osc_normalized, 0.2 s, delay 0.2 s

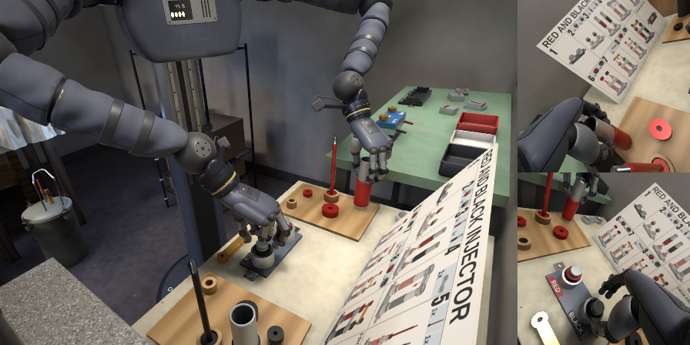R 462 -35 69, 0 0 -100, 64 77 0, 42, tips 14 19 124, 24 76 125, 6 77 125, -10 42 59, -22 41 53. L 438 275 105, 0 0 -100, -100 9 0, 26, tips 15 -27 123, 24 -68 125, 6 -69 125, -10 -40 63, -21 -39 56. Base. Camera 883 -253 475, -78 41 -47, 49 87 -6

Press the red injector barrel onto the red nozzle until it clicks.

[0.171, -0.114, 0.136, 0.001, -0.003, -0.179, 0.01, 0.000, 0.000, 0.000, 0.000, 0.000, 0.000, 0.000, 0.000, 0.000, 0.000, 0.004, 0.006, 0.002, 0.001, 0.009, 0.001, 0.000, 0.057, 0.000, 0.000, 0.000, 0.77, 0.000, 0.000, 0.000, 0.000, 0.000, 0.000, 0.000, 0.000, 0.000, 0.000, 0.000, -0.011, -0.003, 0.001, -0.011, 0.000, 0.000, 0.000]
